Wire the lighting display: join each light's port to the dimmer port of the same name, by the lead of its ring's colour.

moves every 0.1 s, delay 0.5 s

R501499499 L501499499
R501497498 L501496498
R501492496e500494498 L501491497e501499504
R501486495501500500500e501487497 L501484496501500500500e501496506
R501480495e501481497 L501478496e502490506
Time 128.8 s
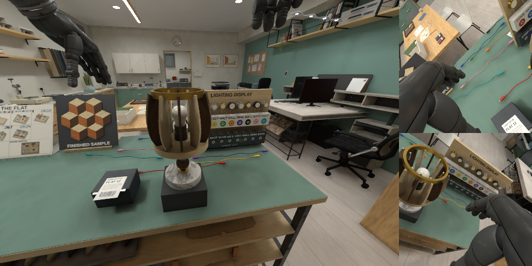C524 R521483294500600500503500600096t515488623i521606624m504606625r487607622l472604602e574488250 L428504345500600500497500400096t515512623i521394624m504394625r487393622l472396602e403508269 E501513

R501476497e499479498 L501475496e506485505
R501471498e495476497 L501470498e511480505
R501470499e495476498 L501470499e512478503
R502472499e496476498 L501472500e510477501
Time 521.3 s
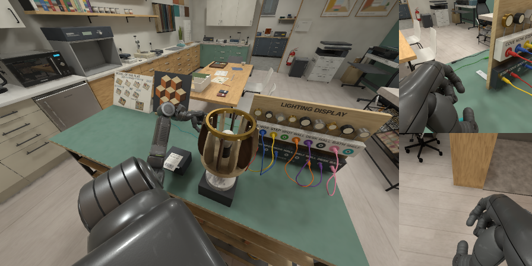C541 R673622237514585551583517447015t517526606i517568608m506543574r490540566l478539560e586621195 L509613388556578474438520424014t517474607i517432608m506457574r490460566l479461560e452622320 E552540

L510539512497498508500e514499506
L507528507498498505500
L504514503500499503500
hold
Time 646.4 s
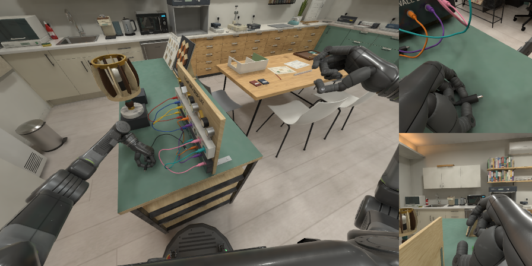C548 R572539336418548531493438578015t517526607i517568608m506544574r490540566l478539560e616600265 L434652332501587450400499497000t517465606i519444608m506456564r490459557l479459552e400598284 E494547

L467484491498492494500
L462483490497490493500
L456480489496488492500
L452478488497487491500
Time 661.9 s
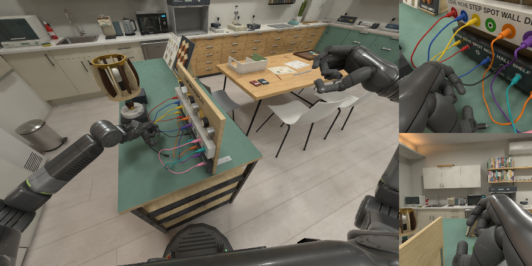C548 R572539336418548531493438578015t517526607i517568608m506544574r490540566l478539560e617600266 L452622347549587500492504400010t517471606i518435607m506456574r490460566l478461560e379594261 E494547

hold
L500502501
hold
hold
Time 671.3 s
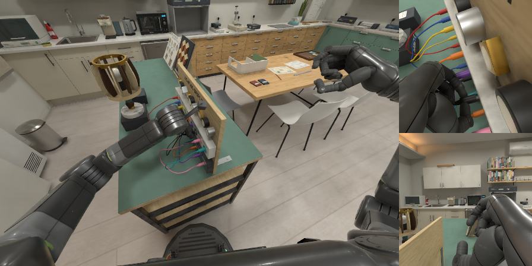C548 R572539336418548531493438578015t517526607i517568608m506544574r490540566l478539560e617600265 L491610349537593508542491410000t515464606i518444608m507454562r489457556l478458551e417595295 E494547

hold
L502498499501503499500
L497499499501505499500
L496499499500504500500
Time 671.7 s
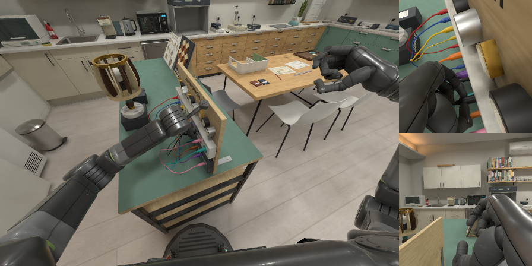C548 R572539336418548531493438578015t517526607i517568608m506544574r490540566l478539560e617600265 L492610350537593509544491410000t514464606i518444608m507454562r489457556l478458551e419595295 E494547

hold
hold
hold
Lt504480487i504519487
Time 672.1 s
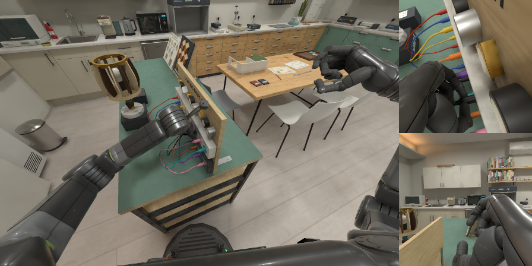C548 R572539336418548531493438578015t517526607i517568608m506544574r490540566l478539560e617599265 L491610350538592508541491409000t515464606i518444608m507454562r489457556l478458551e416596294 E494547

Lt501493496i501507496
Lt500501500i500500501
Lt500501500i500499500
Lt500502500i500498500
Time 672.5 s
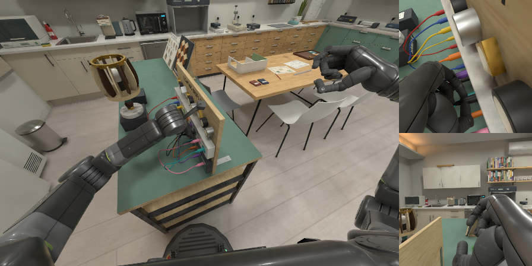C548 R572539336418548531493438578015t517526607i517568608m506544574r490540566l478539560e616600265 L490610350537593507540491409000t516464606i519444608m507454562r489457556l478458551e415596294 E494547

Lt500502499i500498499
Lt500506501i499494499m500501502r500501501l500501501
Lt500511500i499489498m500502506r500500503
Lt501507501i499491499m500502508r500501505l501502505
Lt501502499m500502508r501503505l501501503
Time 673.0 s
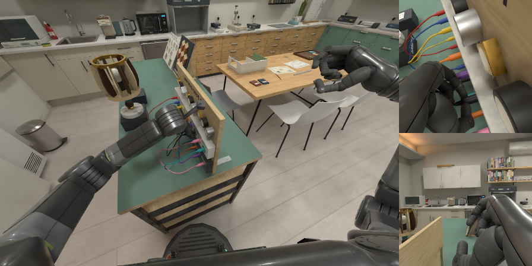C548 R572539336418548531493438578015t517526607i517568608m506544574r490540566l478539560e616599265 L490610350537593507540491409003t516466607i518442609m507454562r489457556l478458551e415595294 E494547

Lm500500506r500502506l501501506
Lm500500504r500500503
L498497500r500499503l500501504
L494488498i499498501r500500502l500500502e496492503
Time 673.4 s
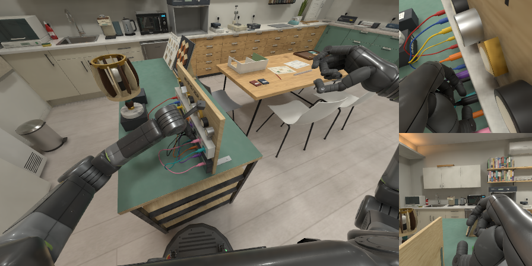C548 R572539336418548531493438578015t517526607i517568608m506544574r490540566l478539560e616599265 L490610350537593507540491409014t516474607i518435607m507456566r490457558l478459552e415595294 E494547

L489476496
L480464490501501500500
L472456484503502499500i500501500r500501501
L467453479507504498500
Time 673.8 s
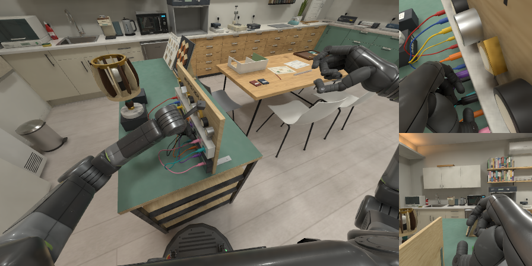C548 R572539336418548531493438578015t517526607i517568608m506544574r490540566l478539560e616599265 L490610349537593507540491409014t517474606i517433607m507457573r490459564l479461558e415595294 E494547

L466452476511506497500
L467454475513507497500e462486483
L467454475513508496500
L468454476513508496500
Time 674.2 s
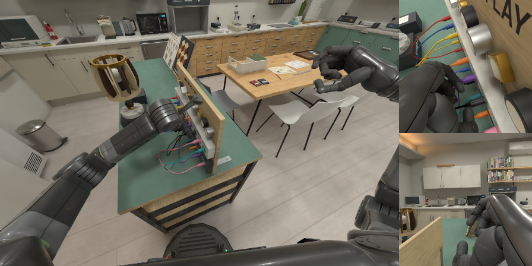C548 R572539336418548531493438578015t517526607i517568608m506544574r490540566l478539560e616600265 L485600347537592508539492408015t517474606i517431608m506457574r490459565l478461559e409590294 E494547

L467453475513508496500
L468454475512509495500
L467454475512509495500
L467455476512509495500
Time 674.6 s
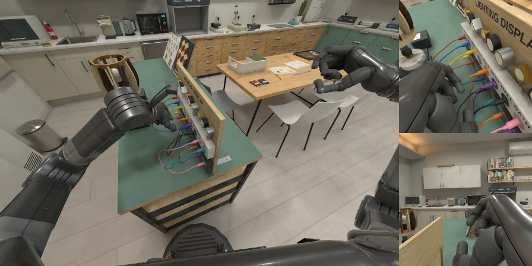C548 R572539336418548531493438578015t517526607i517568608m506544574r490540566l478539560e616600265 L472581339542589519532505405015t517474606i517432608m506457574r490460566l478461559e395585288 E494547

L467454476513510494500
L467456476512510494500
L465457474512510494500
L462463472512510493500e487513457
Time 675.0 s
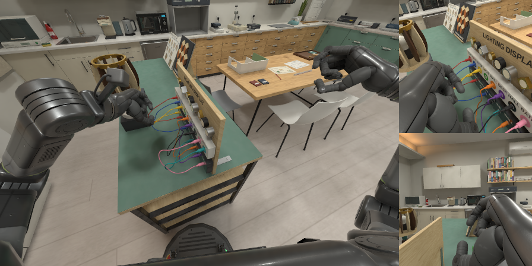C548 R572539336418548531493438578015t517526607i517568608m506544574r490540566l478539560e616600265 L460563330550582528522520404015t517474606i517432608m506457574r490460566l478461559e381580277 E494547

L458470469512511493500e499528467
L454480467511512493500e512542480
L452489466511512493500e521547492
L450498465511512493500e527548497
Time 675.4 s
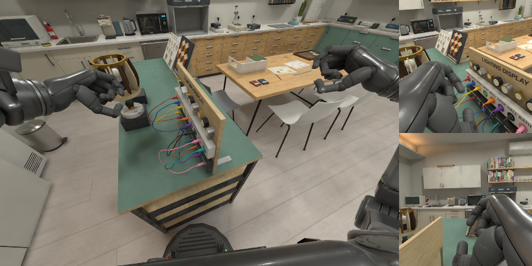C548 R572539336418548531493438578015t517526607i517568608m506544574r490540566l478539560e617600266 L448545321559573534511534407015t517474606i517432608m506457574r490460566l478461559e371578260 E494547

L450506465511511493500e528542500
L451509464508510494500
L452510464506508496500
L452509464503505498500
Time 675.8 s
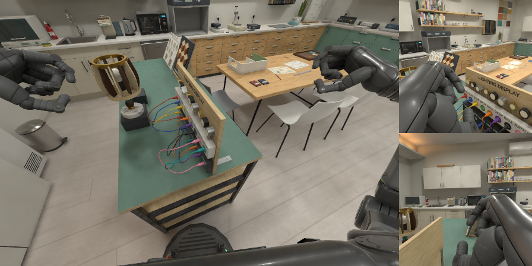C548 R572539336418548531493438578015t517526607i517568608m506544574r490540566l478539560e617600266 L432534308571561535502549413015t517474606i517432608m506457574r490460566l478461559e373591251 E494547

L453509466e496500484
L461508472e491497476
L473506481e492497475
L486503491e495498484
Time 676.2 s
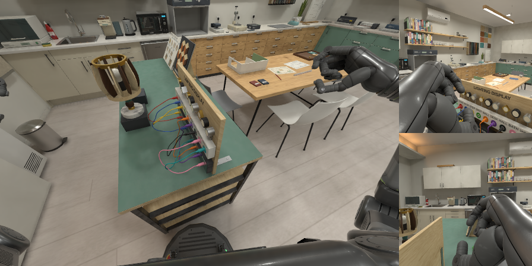C548 R572539336418548531493438578015t517526607i517568608m506544574r490540566l478539560e617600266 L413535294580550533495560420015t517474606i517432608m506457574r490460566l478461559e382604249 E494547

L495501498
hold
hold
hold
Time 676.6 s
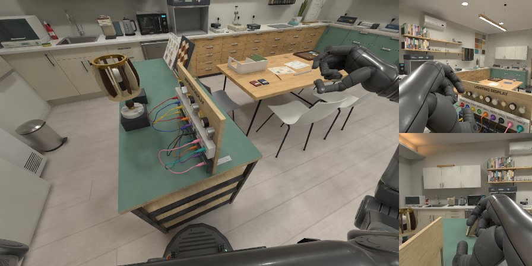C548 R572539336418548531493438578015t517526607i517568608m506544574r490540566l478539560e617600266 L397538281582548532494563422015t517474606i517432608m506457574r490460566l478461559e380604242 E494547

hold
hold
L501500502
hold
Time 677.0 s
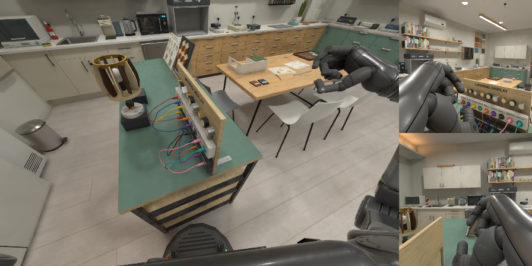C548 R572539336418548531493438578015t517526607i517568608m506544574r490540566l478539560e617600266 L394539280582548532494562422015t517474606i517432608m506457574r490460566l478461559e379603240 E494547

hold
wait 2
B495492498
B486480494
B476467490
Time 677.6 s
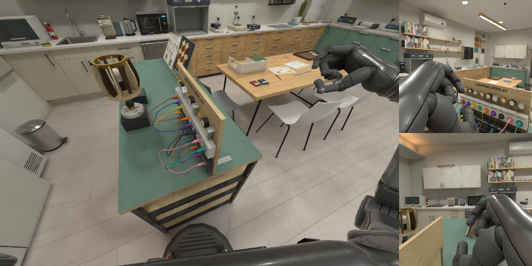C548 R572539336418548531493438578015t517526607i517568608m506544574r490540566l478539560e617600266 L395539280582548531494562422015t517474606i517432608m506457574r490460566l478461559e379604240 E494547

B470459488
B469457488
B472461489
B480472491
B490486495
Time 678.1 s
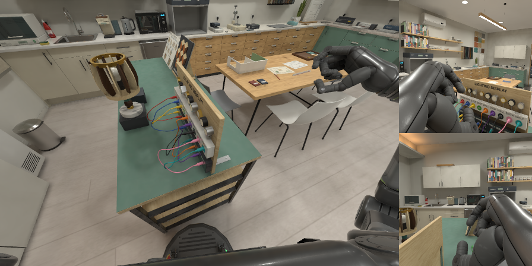C548 R573539336418549531492439579015t517526607i517568608m506544574r490540566l478539560e622600262 L395540280582548531494561421015t517474606i517432608m506457574r490460566l478461559e385604238 E494547

B500494498
B506492498
B509483495
B512473492
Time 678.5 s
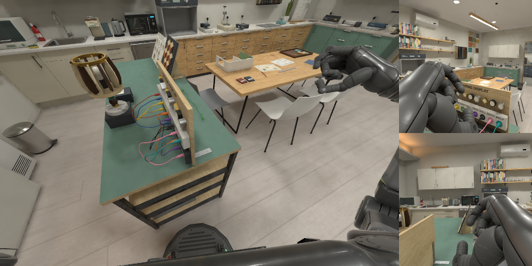C547 R572539337418548531493438578015t517526607i517568608m506544574r490540566l478539560e616600266 L394538280581549532493562422015t517474606i517432608m506457574r490460566l478461559e378604241 E494547

B516464489
B519456487
B522449486
B524444484
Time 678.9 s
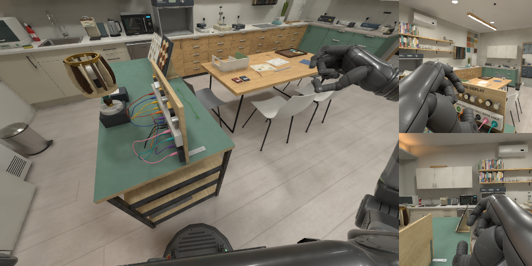C548 R572538337419549531492438578015t517526607i517568608m506544574r490540566l478539560e620599267 L394540281582548531494562422015t517474606i517432608m506457574r490460566l478461559e383604242 E494547

B526441483
B527439482
B528436481
B529435481
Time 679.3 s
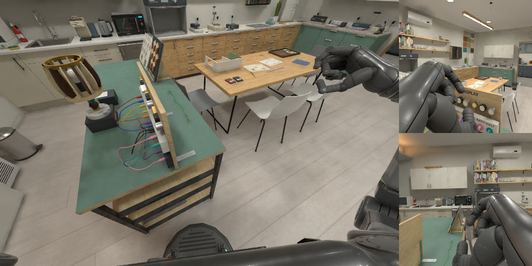C548 R573539337418548531493438578015t517526607i517568608m506544574r490540566l478539560e620600267 L395539280582548532493562422015t517474606i517432608m506457574r490460566l478461559e382604243 E494547

B528435481
B527437482
B526441483
B525446484
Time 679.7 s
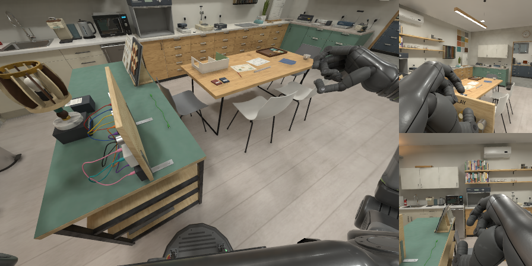C548 R572539336418548531493438578015t517526607i517568608m506544574r490540566l478539560e621600267 L395539280582548531494562422015t517474606i517432608m506457574r490460566l478461559e383604243 E494547

B522451485
B518457487
B515465490
B512474493
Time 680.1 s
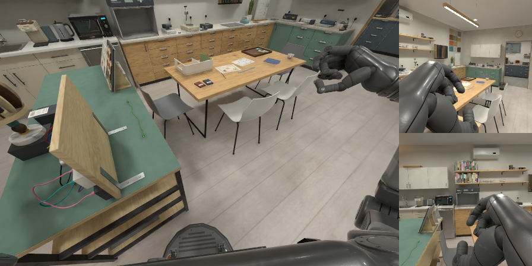C548 R572539336418548531493438578015t517526607i517568608m506544574r490540566l478539560e619600266 L395539280582548531494562422015t517474606i517432608m506457574r490460566l478461559e382604242 E494547

B509482495
B504490497
B502495501
B504495509
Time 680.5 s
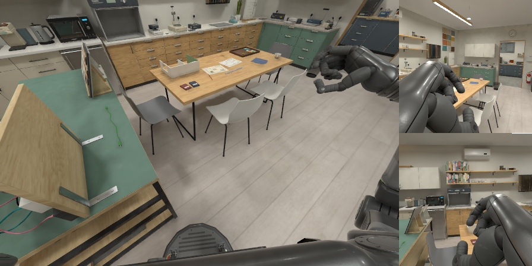C548 R572539336418548531493438578015t517526607i517568608m506544574r490540566l478539560e617600265 L394539280582549531493562422015t517474606i517432608m506457574r490460566l478461559e380604241 E494547

B509490518
B513483527
B518477536
B522472544
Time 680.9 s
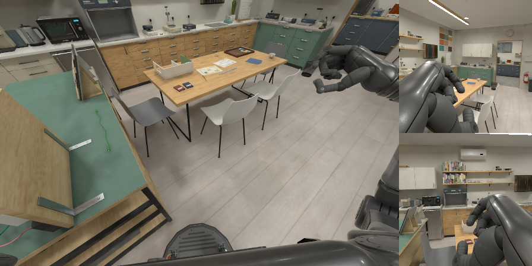C548 R572539336418548531493438578015t517526607i517568608m506544574r490540566l478539560e616599265 L394539280582548531494562422015t517474606i517432608m506457574r490460566l478461559e379604239 E494547

B526467552
B529463559
B532461565
B536458571
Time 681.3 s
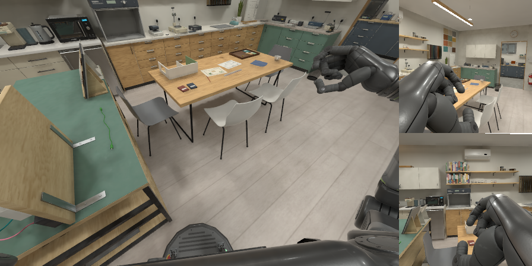C547 R573538337418549531493438578015t517526607i517568608m506544574r490540566l478539560e619600270 L395539281582548532494562422015t517474606i517432608m506457574r490460566l478461559e382604241 E494547

B538455575
B541452580
B542451581
B543450584
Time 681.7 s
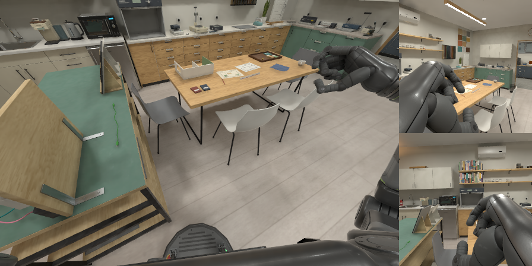C548 R572539337418548531493438578015t517526607i517568608m506544574r490540566l478539560e618600271 L395539280582548532494562422015t517474606i517432608m506457574r490460566l478461559e381604240 E494547

B543450583
B543449584
B542450583
B541452581
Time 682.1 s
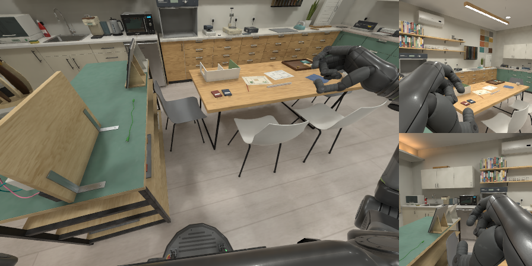C548 R572539337418548531493438578015t517526607i517568608m506544574r490540566l478539560e618600273 L395539281582548532494562422015t517474606i517432608m506457574r490460566l478461559e382604240 E494547

B540454577
B537456573
B534459568
B531463562
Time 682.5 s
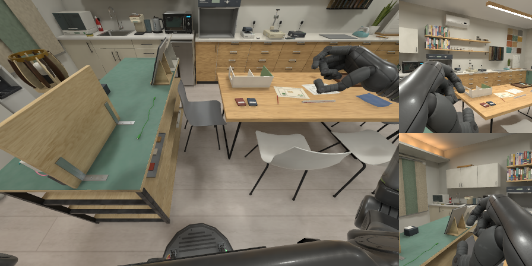C548 R572539337418548531493438578015t517526607i517568608m506544574r490540566l478539560e618600272 L395539280582548532494562422015t517474606i517432608m506457574r490460566l478461559e381604239 E494547

B527467554
B523471547
B519475539
B515481531
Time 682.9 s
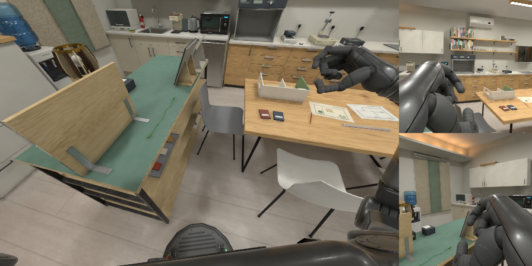C548 R572539336418548531493438578015t517526607i517568608m506544574r490540566l478539560e617600270 L394539280582548532494562422015t517474606i517432608m506457574r490460566l478461559e380604239 E494547

B510486522
B506492513
B505497507
B513498512
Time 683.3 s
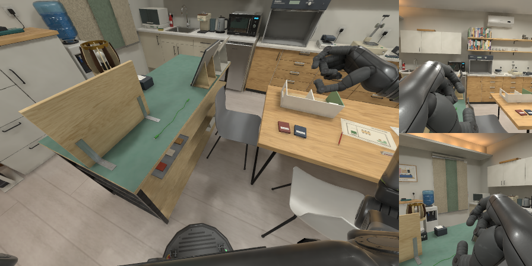C548 R572539336418548531493438578015t517526607i517568608m506544574r490540566l478539560e617600268 L394539280582548531494562422015t517474606i517432608m506457574r490460566l478461559e380604239 E494547

B527497527
B542495542
B551494549
B552493549
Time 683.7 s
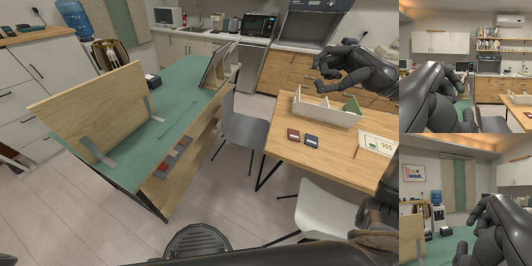C548 R572539336418548531493438578015t517526607i517568608m506544574r490540566l478539560e616600266 L394539280582548531494562422015t517474606i517432608m506457574r490460566l478461559e378604240 E494547

B546493544
B533495532
B515498516
hold
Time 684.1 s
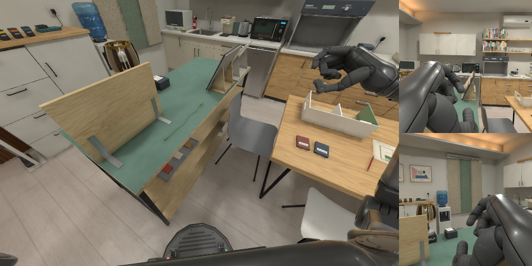C547 R572539338418548531493438578015t517526607i517568608m506544574r490540566l478539560e617599274 L394539282582548532494562422015t517474606i517432608m506457574r490460566l478461559e380604244 E494547

hold
hold
hold
hold
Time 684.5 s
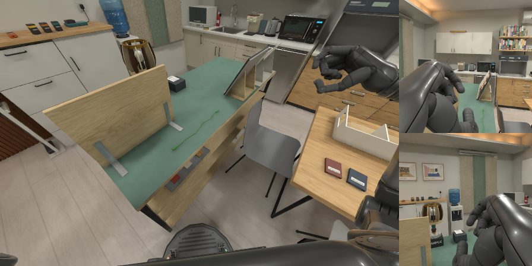C548 R572540336418548530493439579015t517526607i517568608m506544574r490540566l478539560e616600263 L395539279582549531494561421015t517474606i517432608m506457574r490460566l478461559e379603237 E494547

hold
hold
hold
hold
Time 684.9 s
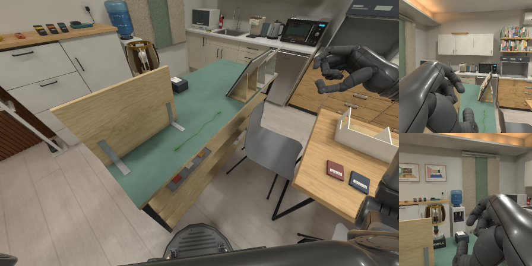C547 R572538336418548531493438578015t517526607i517568608m506544574r490540566l478539560e617600267 L395539280582548532494562422015t517474606i517432608m506457574r490460566l478461559e379604242 E494547

hold
R491508503498499499500
R481517506497497498500
R470527509495496497500
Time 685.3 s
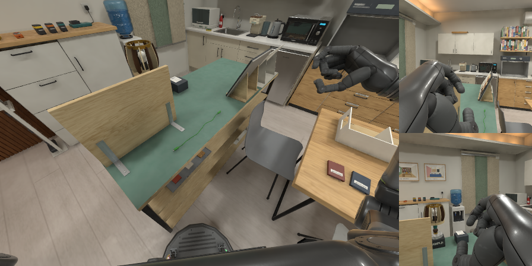C548 R572539336418548531493438578015t517526607i517568608m506544574r490540566l478539560e617600265 L395539280582548531494562422015t517474606i517432608m506457574r490460566l478461559e379604240 E494547

R463533510494495496500
R458538510493494495500
R457538511494493495500
R458538511494494495500
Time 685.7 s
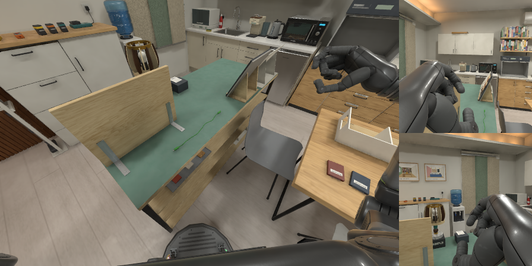C548 R570541337418549529492439579015t517526607i517568608m506544574r490540566l478539560e616600266 L395539280582548532494562422015t517474606i517432608m506457574r490460566l478461559e379604240 E494547

R459538511494494495500
R459538510494494494500
R459537510494493494500
R458537511494493494500
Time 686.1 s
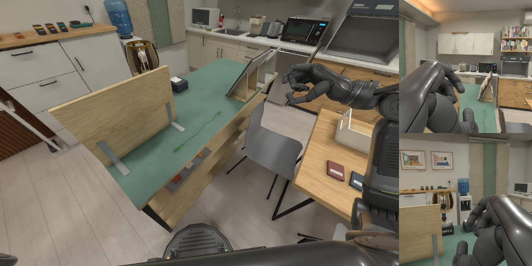C548 R555554340419556519482447583015t517526607i517568608m506544574r490540566l478539560e614603266 L395539280582548531494562422015t517474606i517432608m506457574r490460566l478461559e379604240 E494547

R458538511495494494500e478509519
R458538511495494493500e476510520
R458539510495493493500e474509520
R459538510495493493500e474507520
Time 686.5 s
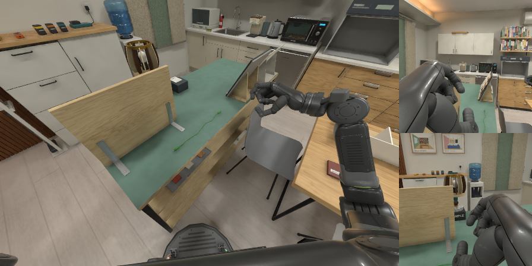C548 R539570343423563507471455585015t517526607i517568608m506544574r490540566l478539560e610605271 L395539280582548531494562422015t517474606i517432608m506457574r490460566l478461559e379604240 E494547

R459538510496493493500e472507520
R459537510496493492500e470506520
R458537510496493492500
R458537510496493493500
